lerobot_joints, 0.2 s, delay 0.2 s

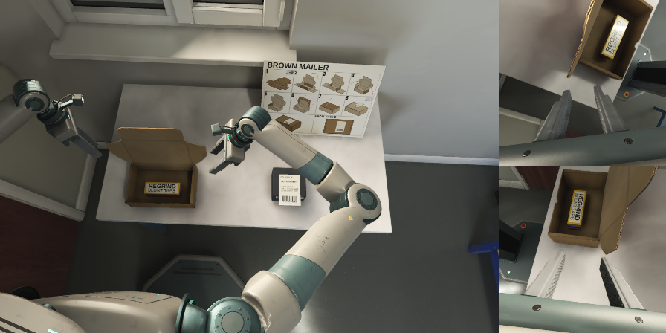R joints 58 46 -65 108 92 -76 -36, 535 -135 994, -12 50 -86, 99 4 -12, 62. L joints 60 48 -59 104 88 -98 -5, 551 257 1015, -16 -22 -96, -81 -53 25, 40. Torso joints 828. Base. Camera 177 -262 1969, 33 1 -94, 4 -100 0
{"right_j1.pos": 58.4, "right_j2.pos": 45.6, "right_j3.pos": -65.4, "right_j4.pos": 107.9, "right_j5.pos": 92.4, "right_j6.pos": -76.3, "right_j7.pos": -35.6, "right_grip.pos": 48, "left_j1.pos": 60.1, "left_j2.pos": 48.2, "left_j3.pos": -58.9, "left_j4.pos": 103.8, "left_j5.pos": 88.0, "left_j6.pos": -98.0, "left_j7.pos": -5.2, "left_grip.pos": 31, "t1.pos": 828.4, "forward.pos": 0.0, "left.pos": 0.0, "turn_left.pos": 0.0}

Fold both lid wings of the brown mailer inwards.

{"right_j1.pos": 58.8, "right_j2.pos": 42.1, "right_j3.pos": -63.2, "right_j4.pos": 93.0, "right_j5.pos": 102.9, "right_j6.pos": -76.4, "right_j7.pos": -45.5, "right_grip.pos": 48, "left_j1.pos": 65.0, "left_j2.pos": 42.8, "left_j3.pos": -61.1, "left_j4.pos": 97.4, "left_j5.pos": 88.4, "left_j6.pos": -102.4, "left_j7.pos": -24.4, "left_grip.pos": 31, "t1.pos": 828.4, "forward.pos": 0.0, "left.pos": 0.1, "turn_left.pos": 0.0}
